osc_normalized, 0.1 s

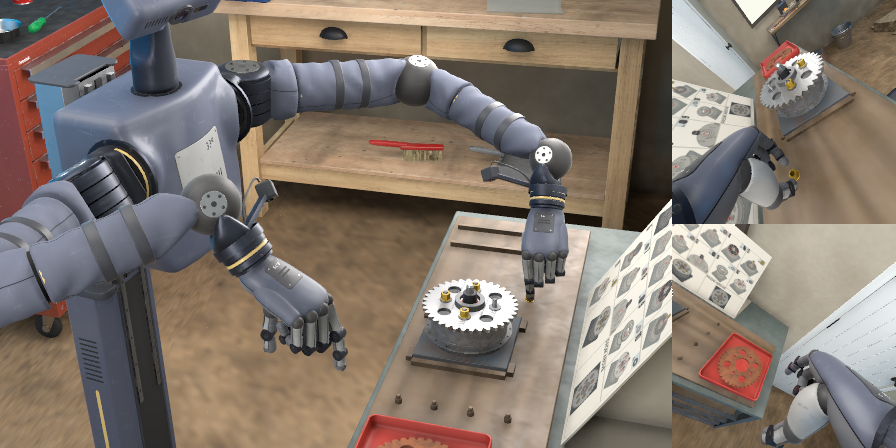R 460 -323 1102, 0 0 -100, 100 0 0, 56, tips 15 -1 125, 15 95 126, 6 44 74, -10 40 65, -22 39 59. L 609 237 904, 0 0 -100, -20 98 0, 10, tips 15 -29 124, 15 -65 126, 7 -43 74, -10 -40 66, -21 -39 60. Base. Camera 939 -1208 1826, -38 79 -48, 91 42 -4

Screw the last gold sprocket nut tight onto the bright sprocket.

[0.000, 0.000, 0.000, 0.000, 0.000, 0.000, -0.17, 0.000, 0.000, 0.000, 0.000, 0.000, 0.000, 0.000, 0.000, 0.000, 0.000, 0.000, 0.000, 0.000, 0.000, 0.000, -0.003, -0.001, -0.022, 0.000, 0.000, 0.000, 0.78, 0.000, 0.000, 0.000, 0.000, 0.000, 0.000, 0.000, 0.000, 0.000, 0.000, 0.000, 0.000, 0.000, 0.000, 0.000, 0.000, 0.000, 0.000]
